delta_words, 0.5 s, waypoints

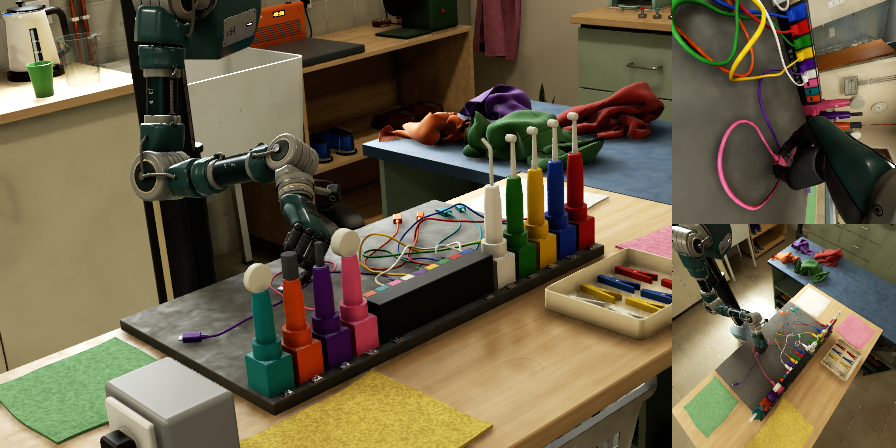R -126 678 1620, -42 82 -39, 64 -3 -77, 4, tips 14 33 125, 15 60 126, 7 44 68, -10 40 60, -21 40 55. Base. Camera 710, -3 34 94, 100 8 0

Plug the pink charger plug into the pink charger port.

R right 8 up 21 away 4 close 4t502516495i502485495m500501495r500501497l500501497 B500500500
